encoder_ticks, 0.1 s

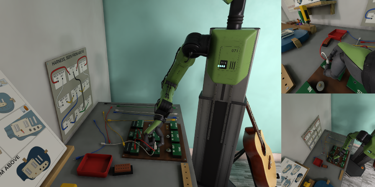R joints -31 27 125 -47 86, 378 -244 838, 43 45 -79, 67 -74 -6, 8, tips 18 31 107, 18 63 108, 7 44 74, -10 40 66. Torso joints 743. Base. Camera 1025 8 1412, -82 -42 -38, -45 90 -2
1692,2353,3471,1518,3029,8,18,31,107,18,63,108,7,44,74,-10,40,66,743,0,0,2048

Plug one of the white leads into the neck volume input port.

1700,2345,3477,1500,2962,7,18,31,107,17,64,108,6,44,73,-10,40,66,743,0,0,2048
